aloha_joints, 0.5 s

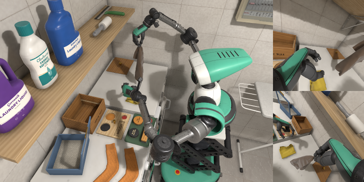R joints 142 49 -94 78 111 -85 4, 544 -219 390, 0 0 -100, 86 51 0, 0, tips 15 37 126, 24 49 125, 6 48 126, -10 43 56, -22 42 51. L joints 114 56 -100 119 66 -26 104, 533 -4 196, 1 -85 -52, -100 -1 0, 40, tips 15 -20 124, 24 -74 125, 6 -74 125, -10 -40 66, -22 -39 59. Torso joints 196. Base. Camera 243 861 1043, 20 -69 -70, -96 -28 0
[1.990, 0.970, -1.749, 2.070, 1.159, -0.448, 1.807, 0.41, 0.015, -0.020, 0.124, 0.024, -0.074, 0.125, 0.006, -0.074, 0.125, -0.010, -0.040, 0.066, -0.022, -0.039, 0.059, 2.483, 0.850, -1.634, 1.364, 1.932, -1.485, 0.066, 0.00, 0.015, 0.037, 0.126, 0.024, 0.049, 0.125, 0.006, 0.048, 0.126, -0.010, 0.043, 0.056, -0.022, 0.042, 0.051, 0.196, 0.000, 0.000, 0.000]

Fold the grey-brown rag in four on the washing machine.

[1.989, 0.970, -1.749, 2.070, 1.157, -0.448, 1.809, 0.41, 0.015, -0.020, 0.124, 0.024, -0.074, 0.125, 0.006, -0.074, 0.125, -0.010, -0.040, 0.066, -0.021, -0.039, 0.059, 2.626, 0.770, -1.778, 1.509, 1.687, -1.575, 0.807, 0.00, 0.016, 0.055, 0.120, 0.022, 0.043, 0.123, 0.005, 0.040, 0.122, -0.010, 0.043, 0.056, -0.022, 0.042, 0.051, 0.196, 0.000, 0.000, 0.000]
